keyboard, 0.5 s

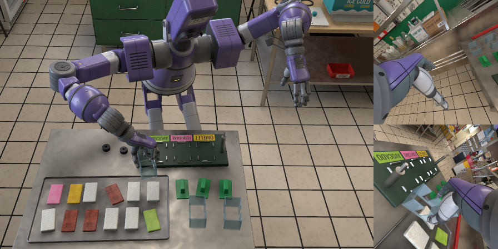R -114 1096 916, 9 94 -32, 96 0 27, 34, tips 15 13 125, 15 79 125, 6 45 63, -10 42 56. L 391 887 1070, 0 100 0, -27 0 96, 96, tips 15 12 123, 21 -106 124, 4 -106 125, -13 -107 122. Base. Camera 2019, 2 70 71, 100 -3 0

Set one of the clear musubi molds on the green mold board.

R> d89 r9 w75 i1 e9 x15
